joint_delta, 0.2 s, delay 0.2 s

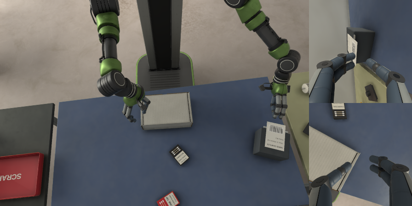R joints -7 11 83 32 -95 56, 567 -111 154, 34 0 -94, 56 -80 20, 40, tips 0 -29 145, 12 28 146, -12 28 146. L joints 43 14 52 25 -51 -67, 573 490 80, 91 -14 -40, -39 12 -91, 24, tips 0 21 146, 12 -20 146, -12 -20 146. Torso joints 816. Base. Camera 868 18 1016, -37 -6 -92, 2 100 -8

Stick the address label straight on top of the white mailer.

R500500500500500500501t500500500i500500500m500500500 L459550426496537532490t500495500i500504500m500506500 B500500500
